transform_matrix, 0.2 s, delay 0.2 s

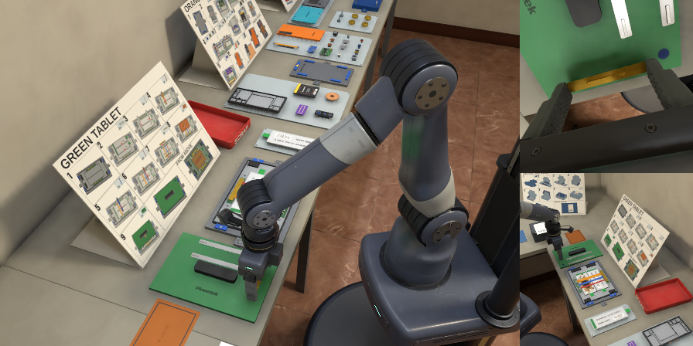R 435 34 820, 0 0 -100, -50 -86 0, 81. Camera 541 625 1673, -13 -72 -68, -98 18 0
matrix: 0.865 -0.502 -0.004 0.435 -0.502 -0.865 0.001 0.034 -0.004 0.001 -1.000 0.820; gripper: 0.081

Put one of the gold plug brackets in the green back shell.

matrix: 0.865 -0.502 -0.004 0.434 -0.502 -0.865 0.001 0.035 -0.004 0.001 -1.000 0.804; gripper: 0.071
